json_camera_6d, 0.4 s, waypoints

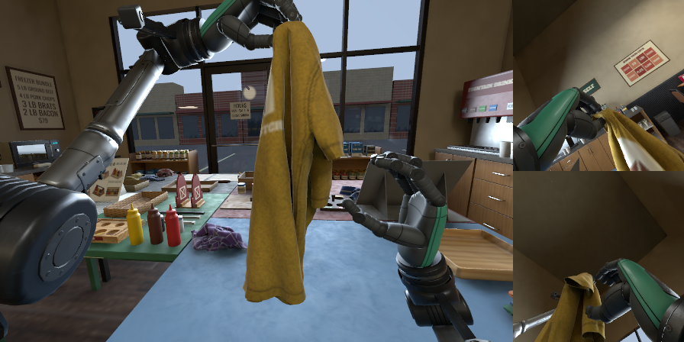R 152 20 297, -85 -52 7, 48 -83 -28, 56, tips 15 11 124, 21 82 125, 4 82 125, -12 83 121, -28 85 109. L 46 -191 311, 84 53 -11, -49 83 28, 0, tips 18 -45 121, 21 -61 125, 4 -59 124, -12 -56 122, -27 -57 109. Base. Head 8 -4. Camera 432, -4 -98 -19
{"right": {"position": [0.152, 0.020, 0.297], "rotation": [-0.205, 0.204, -0.957, 0.480, -0.831, -0.280], "gripper": 0.056, "thumb": [0.015, 0.011, 0.124], "index": [0.021, 0.082, 0.125], "middle": [0.004, 0.082, 0.125], "ring": [-0.012, 0.083, 0.121], "little": [-0.028, 0.085, 0.109]}, "left": {"position": [0.046, -0.191, 0.311], "rotation": [-0.237, 0.184, -0.954, -0.486, 0.828, 0.280], "gripper": 0.000, "thumb": [0.018, -0.045, 0.121], "index": [0.021, -0.061, 0.125], "middle": [0.004, -0.059, 0.124], "ring": [-0.012, -0.056, 0.122], "little": [-0.027, -0.057, 0.109]}, "base": [0.000, 0.000, 0.000], "head": [0.139, -0.072]}

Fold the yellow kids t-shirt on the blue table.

{"right": {"position": [0.148, 0.017, 0.297], "rotation": [-0.205, 0.204, -0.957, 0.479, -0.832, -0.279], "gripper": 0.055, "thumb": [0.015, 0.011, 0.124], "index": [0.021, 0.083, 0.125], "middle": [0.004, 0.082, 0.125], "ring": [-0.012, 0.082, 0.121], "little": [-0.028, 0.084, 0.109]}, "left": {"position": [0.046, -0.191, 0.311], "rotation": [-0.238, 0.184, -0.954, -0.486, 0.828, 0.280], "gripper": 0.000, "thumb": [0.017, -0.055, 0.117], "index": [0.020, -0.051, 0.122], "middle": [0.005, -0.057, 0.123], "ring": [-0.012, -0.056, 0.122], "little": [-0.027, -0.057, 0.109]}, "base": [0.000, 0.000, 0.000], "head": [0.139, -0.071]}
